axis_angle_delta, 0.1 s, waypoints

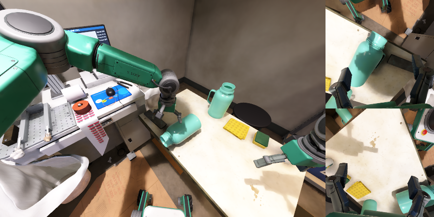R 280 -383 232, 0 0 -100, 0 100 0, 116. L 471 7 212, 0 0 -100, 11 99 0, 116. Base. Head 5 45. Camera 124 -8 641, 70 7 -71, 9 -100 -1

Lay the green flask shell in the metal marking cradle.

right position: 0.0 0.0 0.0; rotation: -0.41 -0.91 0.02 0.1
left position: -0.3 -0.3 -1.4; rotation: -0.05 0.00 -1.00 8.5; gripper: 11.6
base: 0.0 0.0 0.0
